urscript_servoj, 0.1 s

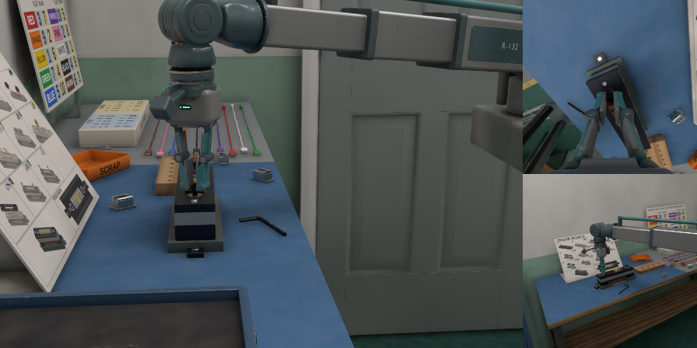R joints -28 96 174 174 0 -96 140, 758 378 949, 0 0 -100, 93 -38 0, 12. Torso joints 609. Base. Camera 743 1370 1217, -8 -96 -25, -100 8 0
servoj([-0.4902, 1.6678, 0.174, 0.174, 0.0000, -1.6700, 2.4471])
rq_move(223)
set_torso([0.609])
set_base([0.000, 0.000, 0.0000])

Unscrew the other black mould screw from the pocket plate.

servoj([-0.4906, 1.6677, 0.174, 0.174, -0.0013, -1.6695, 1.8664])
rq_move(255)
set_base([0.000, 0.000, -0.0002])
